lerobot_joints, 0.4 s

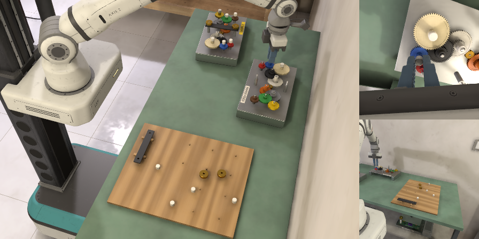R joints -27 57 60 0 63 6, 684 323 945, 0 0 -100, 35 -93 -1, 12. Torso joints 545. Base. Camera 714 -822 1893, -20 62 -76, 95 31 0
{"j1.pos": -27.3, "j2.pos": 56.9, "j3.pos": 60.0, "j4.pos": 0.4, "j5.pos": 63.2, "j6.pos": 6.3, "grip.pos": 11, "t1.pos": 544.6, "forward.pos": 0.0, "left.pos": 0.0, "turn_left.pos": 0.0}

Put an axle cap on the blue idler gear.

{"j1.pos": -27.3, "j2.pos": 57.2, "j3.pos": 60.0, "j4.pos": 0.4, "j5.pos": 62.8, "j6.pos": 6.3, "grip.pos": 0, "t1.pos": 544.5, "forward.pos": 0.0, "left.pos": 0.0, "turn_left.pos": 0.0}
